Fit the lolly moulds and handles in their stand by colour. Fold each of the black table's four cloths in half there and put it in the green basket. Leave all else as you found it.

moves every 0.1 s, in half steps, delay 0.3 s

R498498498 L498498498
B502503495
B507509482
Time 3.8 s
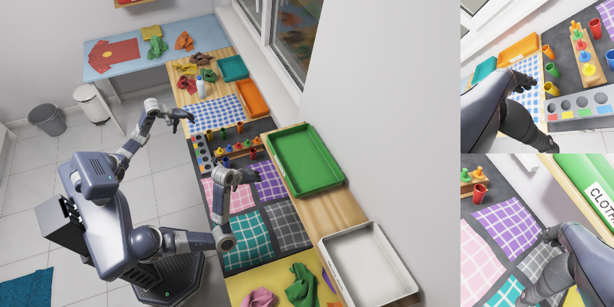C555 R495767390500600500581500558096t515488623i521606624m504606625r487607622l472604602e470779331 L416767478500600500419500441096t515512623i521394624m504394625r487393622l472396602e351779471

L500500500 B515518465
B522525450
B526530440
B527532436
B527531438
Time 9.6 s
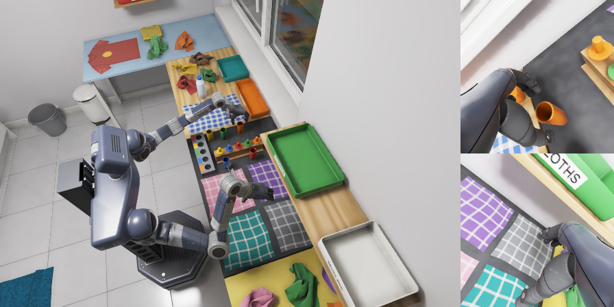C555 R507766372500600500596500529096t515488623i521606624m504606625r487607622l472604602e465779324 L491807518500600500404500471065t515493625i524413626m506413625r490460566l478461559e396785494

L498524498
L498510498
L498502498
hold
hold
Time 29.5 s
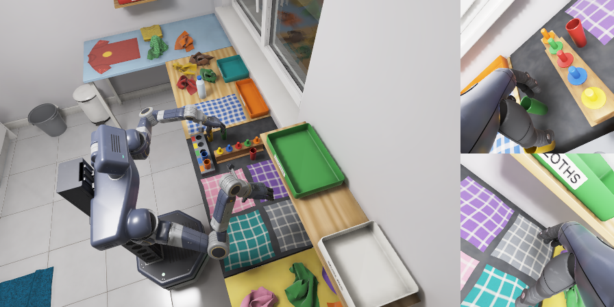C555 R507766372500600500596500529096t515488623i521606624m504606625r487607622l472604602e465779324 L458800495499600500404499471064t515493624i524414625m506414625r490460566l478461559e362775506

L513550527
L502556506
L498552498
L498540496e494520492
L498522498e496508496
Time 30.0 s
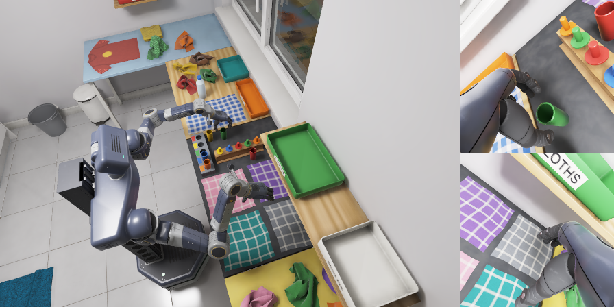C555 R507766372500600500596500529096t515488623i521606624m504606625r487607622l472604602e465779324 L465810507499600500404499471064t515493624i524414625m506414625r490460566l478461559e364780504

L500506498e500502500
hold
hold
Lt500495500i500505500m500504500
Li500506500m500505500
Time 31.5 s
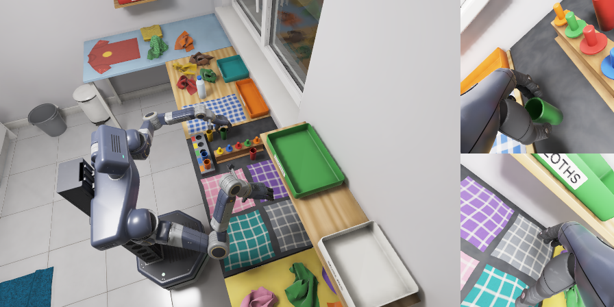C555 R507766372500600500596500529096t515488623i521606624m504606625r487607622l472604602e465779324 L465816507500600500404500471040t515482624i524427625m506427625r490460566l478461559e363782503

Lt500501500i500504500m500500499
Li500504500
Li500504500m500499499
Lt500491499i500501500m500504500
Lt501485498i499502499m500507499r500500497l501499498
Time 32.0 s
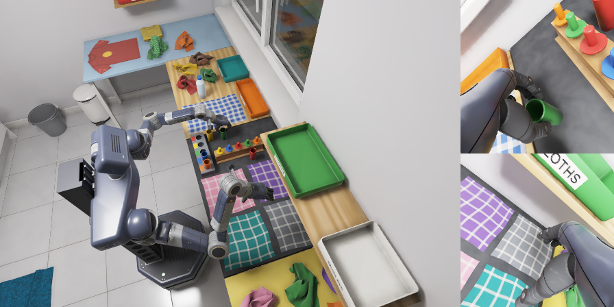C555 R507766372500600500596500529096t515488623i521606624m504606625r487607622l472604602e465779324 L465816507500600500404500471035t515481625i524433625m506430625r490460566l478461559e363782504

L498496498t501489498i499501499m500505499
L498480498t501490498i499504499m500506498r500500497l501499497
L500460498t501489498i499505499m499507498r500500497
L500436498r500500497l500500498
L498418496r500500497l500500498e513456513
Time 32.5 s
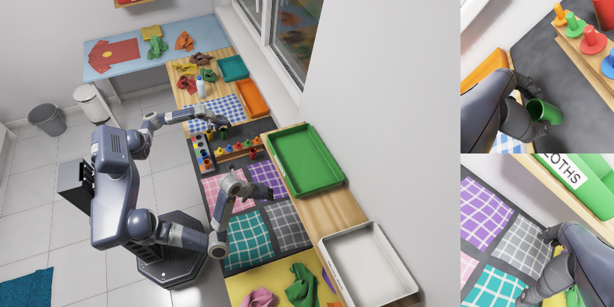C555 R507766372500600500596500529096t515488623i521606624m504606625r487607622l472604602e465779324 L465816507500600500404500471032t515478624i524432625m507430626r490460563l479460557e363782504

L492410490t500488498r500500497l500500498e511450513
L481414481l500499498e503454512
L462440462e484474507
L443468445i500505498m500508497r500499498l500499498e466494502
L435488433e460504498
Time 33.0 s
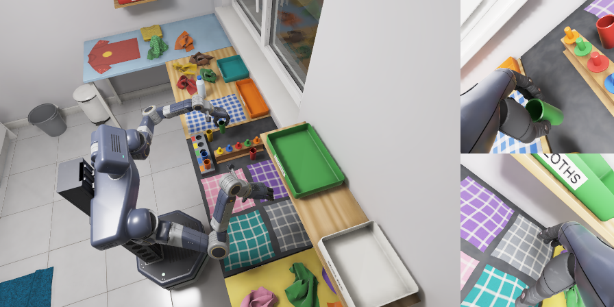C555 R507766372500600500596500529096t515488623i521606624m504606625r487607622l472604602e465779324 L464796506500600500404500471032t515478624i523433625m506430625r490460559l479460554e366773506

L433496431t501486497i500506498l500499498e460508496
L435500431t501483496i499506499m500509497r499499499e464512494
L435502431498500500500e462510494
L437510433r500498499
L443522441i499507498
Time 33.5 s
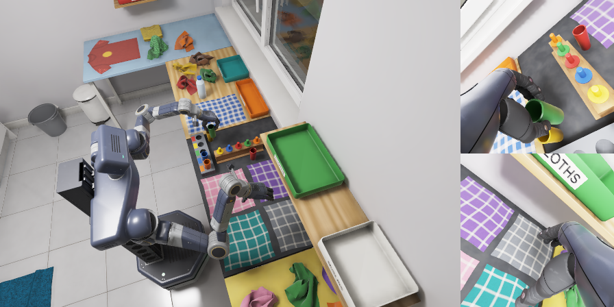C555 R507766372500600500596500529096t515488623i521606624m504606625r487607622l472604602e465779324 L447790489500600501404501471031t515478624i524434625m506431625r490459557l478458551e355771506

L462542460
L479556479
L492552490t500486497i499505499m500508497r499499500
L496540496t500489498i499504499m500507498e485522487
L498520498e492506494
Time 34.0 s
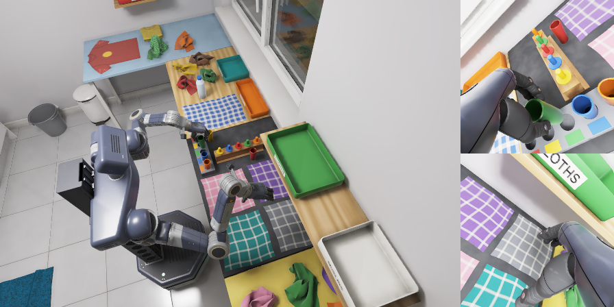C555 R507766372500600500596500529096t515488623i521606624m504606625r487607622l472604602e465779324 L435798476500600500404500471031t515478624i524434625m506431625r490457556l478458551e345779502

hold
hold
L502508498504500502500
L502520496506500504500
L502528496504500504500
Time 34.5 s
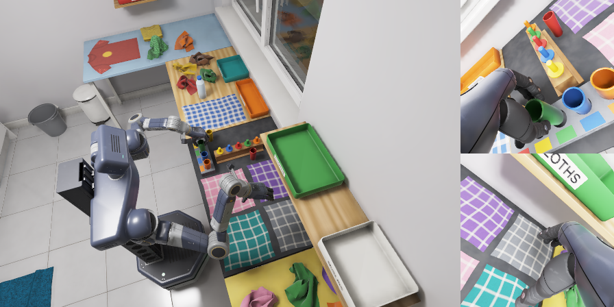C555 R507766372500600500596500529096t515488623i521606624m504606625r487607622l472604602e465779324 L434804476500600500404500471031t515478624i523434625m506431625r490457556l478458551e343782501

L500532498
L498532498
L498526498
L500520498
L500516500
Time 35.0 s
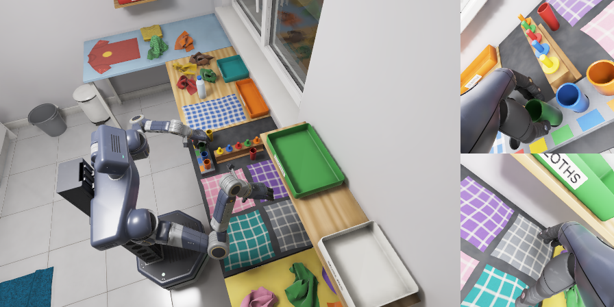C555 R507767372500600500596500529096t515488623i521606624m504606625r487607622l472604602e465779324 L435811475498600503404498471031t515478624i523434625m506431625r490457556l478458551e344784500

hold
L498506498t500486497
Lt500484496i500505499m500508497
Lt501482496m500509497
Lt501487498i500504499m500507498
Lt500496500i499501500m500502500
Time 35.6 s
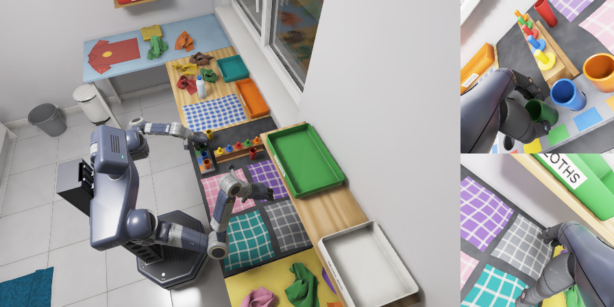C555 R507766372500600500596500529096t515488623i521606624m504606625r487607622l472604602e465779324 L435815475498600503404499471031t515479624i523434625m506431625r490457556l478458551e342787498

Lt500501500i499499500m500499500
Lt500502500i499497500m500498500
Lt500503500i500496500m500496500
Lt500504500i500495500m500496500
Lt500511500i501486501m500488501r500502503l500502504
Lt500511500i500484501m500486501r500501503l500501503
Lm500489500r500502506l501502506
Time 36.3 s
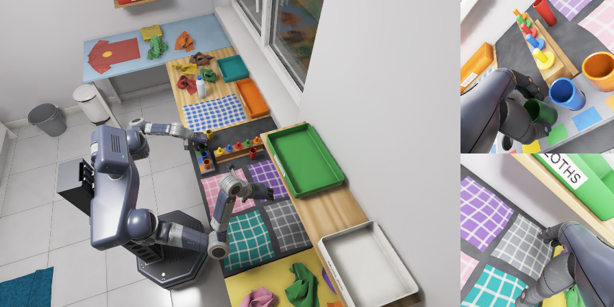C555 R507767372500600500596501529096t515488623i521606624m504606625r487607622l472604602e465779324 L435816475498600503404499471037t515482624i523431625m506428625r490457556l478458551e342787498

Li500494500r500501503l501501504
Lr500500502l500500503
Lr500500502l500500502
Li500499500
Lr500500502
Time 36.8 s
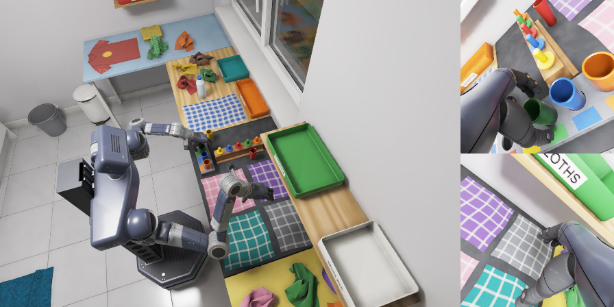C555 R507766372500600500596500529096t515488623i521606624m504606625r487607622l472604602e465779324 L435815475498600503404499471064t515493624i524414626m506414625r490459562l478460557e342787498

Lr500500502l501500501
Ll501500501
hold
L498496500r500501501
L498480500
L500462500r500501501e515474517
L502444504e519462523
L505438518
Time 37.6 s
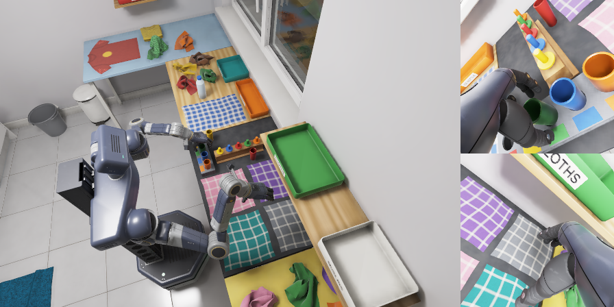C555 R507766372500600500596500529096t515488623i521606624m504606625r487607622l472604602e465779324 L435814476498600503404499471064t515493624i523414626m506414625r490460565l479461559e343787498

L512458547498500500500
L522484577498500498500
L525496591498500496500
L524500589
L522512579498500498500e502500502
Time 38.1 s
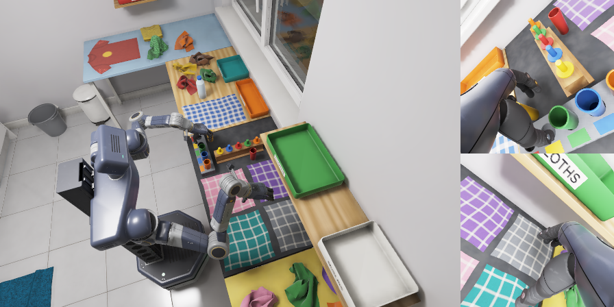C555 R507766372500600500596500529096t515488623i521606624m504606625r487607622l472604602e465779324 L438803486498600502404499471064t515493624i523414626m506414625r490460566l479461559e345780502

L517524563
L508538536
L502548510
L500548498
L498536496
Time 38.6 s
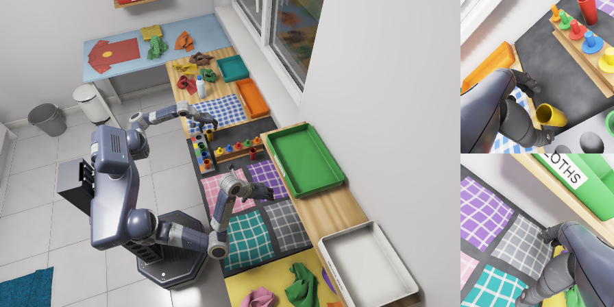C555 R507766372500600500596500529096t515488623i521606624m504606625r487607622l472604602e465779324 L443806504499600500404499471065t515493624i523414626m506414625r490460566l479461559e345781502

L498518498
L498506498
hold
hold
Lt500496500i500503500m501504500
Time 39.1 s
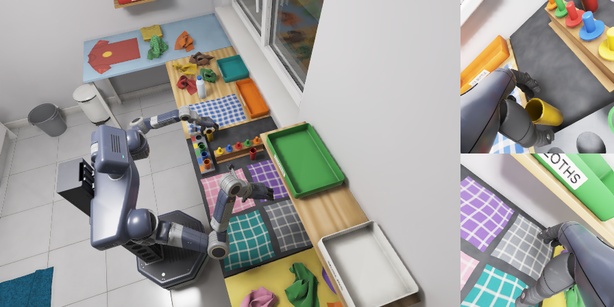C555 R507766372500600500596500529096t515488623i521606624m504606625r487607622l472604602e465779324 L444816505500600500404500471065t515493624i523414626m506414625r490460566l479461559e343787498

Lt500495500i500504500m501505500
Lm500505500
Lt500495500i500504500m500505500
Lt500496500i500504500m500505500
Lt500496500i500504500m500505500
Lt500496500i500505500m500505500
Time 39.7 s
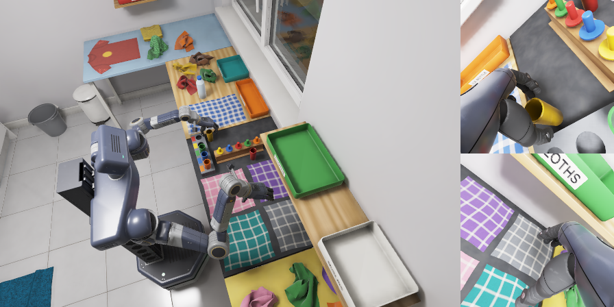C555 R507766372500600500596500529096t515488623i521606624m504606625r487607622l472604602e465779324 L443816505500600500404500471057t515489624i523417626m507418625r490460566l479461559e343787498

Lt500496500i500505500m500505500
Lt500496500i500506500m500505500
Lt500496500i500506500m500505500
Lt500496500i500506500m500505500
Lt500496500i500506500m500505500
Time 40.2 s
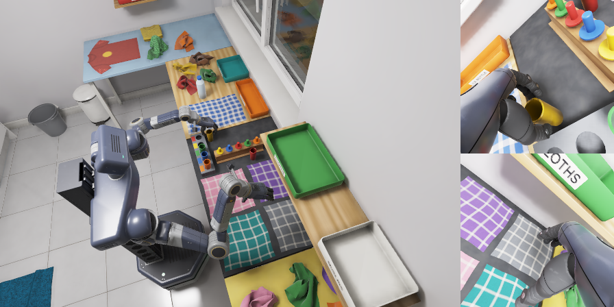C555 R507766372500600500596500529096t515488623i521606624m504606625r487607622l472604602e465779324 L443816505500600500404500471042t515483624i523424626m506427625r490460566l479461559e343787498

Lt500501500i500506500m500500499
Lt500501500i500506500m500499500
Li500507500
Lt500495499i500502499m500502500
Lt501488498i500503498m500505498r500499498l500500499
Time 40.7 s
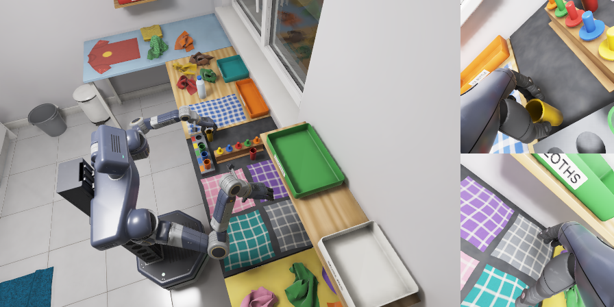C555 R507766372500600500596500529096t515488623i521606624m504606625r487607622l472604602e465779324 L444816505500600500404500471034t515481625i523433626m506430626r490460566l479461559e343787498

L498496498t501486498i499503498r500500497l500500497
L498478498i499506498m500505498l501500497
L498456498t501488498r500500497e507472514
L498432498r500500497l501499498e509458522
L494418492l500500498e509454522
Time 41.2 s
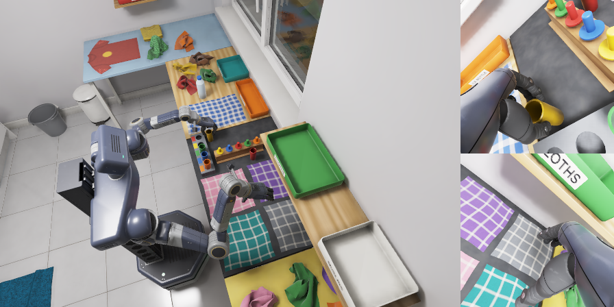C555 R507766372500600500596500529096t515488623i521606624m504606625r487607622l472604602e465779324 L443816505500600500404500471032t515480624i524435625m507431625r490460564l479461558e343787498

L474434469r500500497l500500498e493468510
L453460446l500500498e472486497
L441488435t501487497i499508498r500499497l500499498e459508484
L443508437t501485497m499507498l500499498e457520478
L462526458498500500500t502484497i499509498r500499498l500499498e469524478
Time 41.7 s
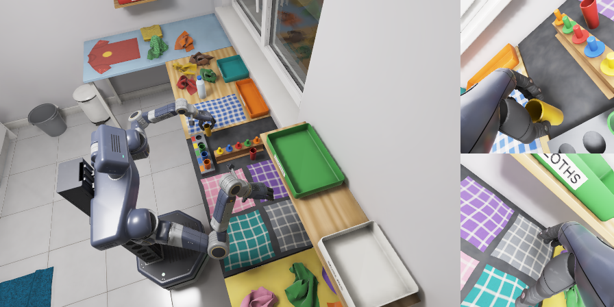C555 R507766372500600500596500529096t515488623i521606624m504606625r487607622l472604602e465779324 L441800502500600500404500471031t515479624i524434625m507431625r490460560l479460555e344778502

L483536481t502483497m499508498r500499498e481528481
L496524494t501486497m500506498l500499499e494516490
Lt501488498i499507498m500505499r500499499
Lr500498499
hold
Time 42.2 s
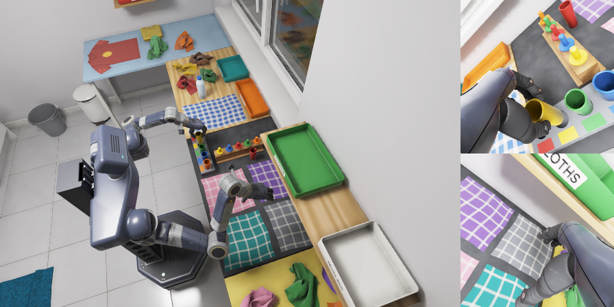C555 R507766372500600500596500529096t515488623i521606624m504606625r487607622l472604602e465779324 L430804489500600500404500471031t516479624i524435626m506431625r490459557l478459551e334783496

L500500498
L500510498504500502500
L502520496506500504500
L502528496
L500532496502500500500
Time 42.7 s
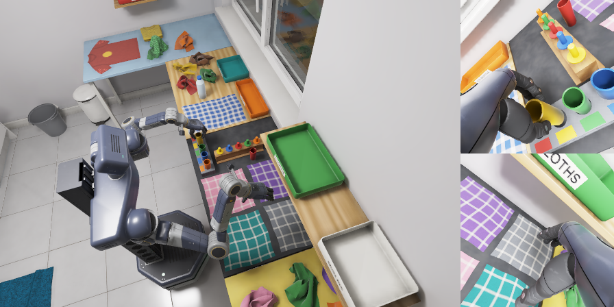C555 R507766372500600500596500529096t515488623i521606624m504606625r487607622l472604602e465779324 L430804489500600500404500471031t515479624i524435625m506431625r490457556l478458551e334783496

L498530498
L498526498
L498520498
L498514498
L498508498
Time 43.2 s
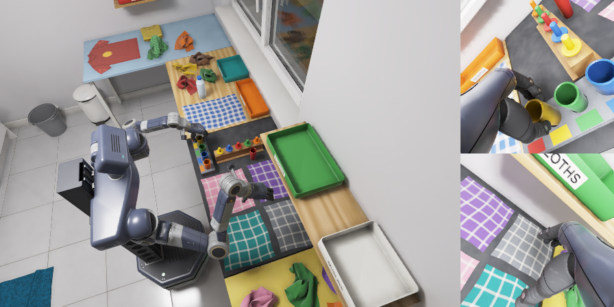C555 R507766372500600500596500529096t515488623i521606624m504606625r487607622l472604602e465779324 L430812489499600503404499471031t515479624i524435625m506431625r490457556l478458551e333788494

Lt500486497i498508498m500506498
L498506500t500485497i498509498m500507498
Lt501483496
Lt501487497i499507498m500506498
Lt500496499i500502499m500502499
Lt500501500i500499500m500499500
